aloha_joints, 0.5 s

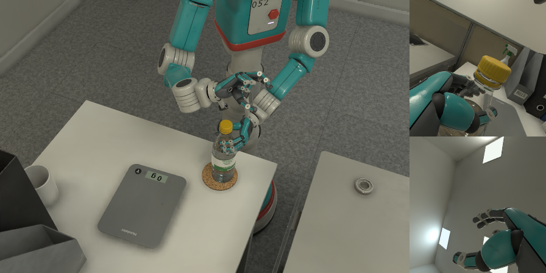R joints 13 27 13 101 129 -53 -129, 384 -174 1126, 92 40 2, -30 66 69, 43, tips 10 4 82, 16 57 83, 4 57 83, -7 27 44, -14 26 39. L joints 38 -8 -84 51 57 16 65, 297 -216 911, -15 -97 -17, -99 16 -1, 22, tips 11 -14 81, 14 -44 82, 3 -49 82, -8 -55 80, -18 -59 71. Torso joints 439. Camera 901 -505 1732, -59 24 -77, 37 93 0
[0.655, -0.138, -1.465, 0.888, 0.989, 0.280, 1.136, 0.35, 0.011, -0.014, 0.081, 0.014, -0.044, 0.082, 0.003, -0.049, 0.082, -0.008, -0.055, 0.080, -0.018, -0.059, 0.071, 0.224, 0.465, 0.228, 1.771, 2.254, -0.926, -2.254, 0.68, 0.010, 0.004, 0.082, 0.016, 0.057, 0.083, 0.004, 0.057, 0.083, -0.007, 0.027, 0.044, -0.014, 0.026, 0.039, 0.439]

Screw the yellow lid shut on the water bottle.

[0.654, -0.135, -1.470, 0.885, 0.991, 0.281, 1.145, 0.12, 0.009, -0.040, 0.071, 0.013, -0.038, 0.080, 0.003, -0.039, 0.078, -0.007, -0.049, 0.079, -0.019, -0.053, 0.073, 0.515, 0.812, -0.127, 1.501, 2.075, -1.556, -2.228, 0.69, 0.010, 0.004, 0.082, 0.016, 0.057, 0.083, 0.004, 0.058, 0.083, -0.007, 0.027, 0.044, -0.014, 0.026, 0.039, 0.439]
